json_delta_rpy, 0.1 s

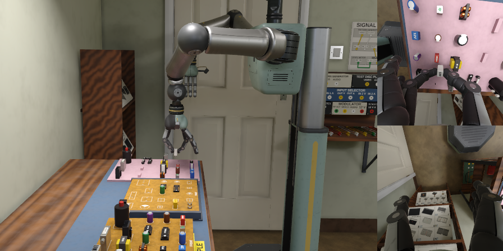R 390 -395 1022, 0 0 -100, 0 100 0, 126, tips 0 -75 145, 23 74 147, 0 74 147, -23 74 147. L 450 126 849, 1 0 -100, 100 1 1, 7, tips 0 13 144, 23 -82 143, 0 -11 146, -23 -82 143. Base. Camera 410 1599 1237, -1 -98 -19, -100 0 1

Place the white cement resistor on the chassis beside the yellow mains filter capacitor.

{"left": {"position": {"x": 1.8, "y": 29.8, "z": -0.3}, "grip": 0.00}}
